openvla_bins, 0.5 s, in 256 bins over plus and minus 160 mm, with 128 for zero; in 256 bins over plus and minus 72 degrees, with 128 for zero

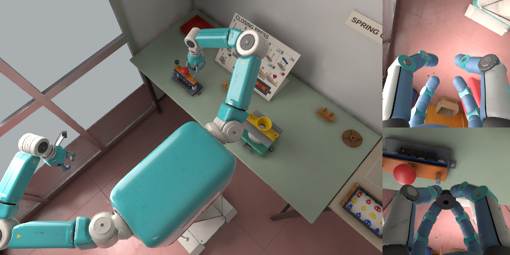R 27 -304 1273, 6 39 92, 15 91 -40, 19, tips 0 -16 123, 16 0 123, 0 16 123, -17 0 123. L -526 143 1045, 6 39 92, 91 -40 11, 32, tips 0 23 123, 23 0 123, 0 -22 123, -23 0 123. Base. Camera 1258, -6 -39 -92

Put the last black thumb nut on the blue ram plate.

116 127 133 126 114 96 8 128 128 128 128 128 128 128 128 128 128 128 128 128 128 128 128 128 128 63 128 128 128 128 128 128 128 128 128 128 128 128 128 128 128
